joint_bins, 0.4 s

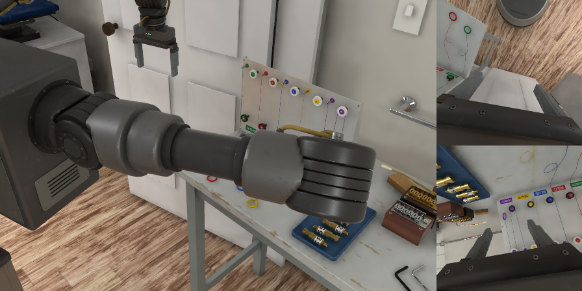R joints 2 99 -36 138 4 -57 102, 461 -496 144, 84 -23 -50, 27 96 0, 75. L joints 114 -7 -105 67 -84 29 162, 555 -11 226, 0 0 -100, 0 100 0, 110. Torso joints 677. Camera -332 -714 739, 71 40 -58, 49 -87 1

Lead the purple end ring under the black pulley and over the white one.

129 129 126 129 130 127 127 174 128 128 128 129 128 128 128 255 128
